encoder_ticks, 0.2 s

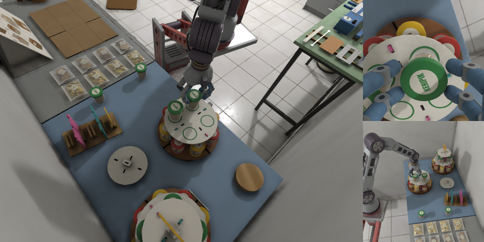R joints 46 21 115 0 44 -126, 623 -347 970, 1 -1 -100, 17 99 0, 52, tips 19 -34 146, 18 34 146, -18 34 146, -18 -33 146. Torso joints 399. Base. Camera 971 -628 1543, -41 28 -87, 47 88 7
2571,2284,3352,2051,2548,609,52,19,-34,146,18,34,146,-18,34,146,-18,-33,146,399,0,0,2048

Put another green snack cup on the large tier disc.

2571,2283,3352,2051,2550,609,55,19,-36,146,18,35,146,-18,36,146,-18,-35,146,399,0,0,2048
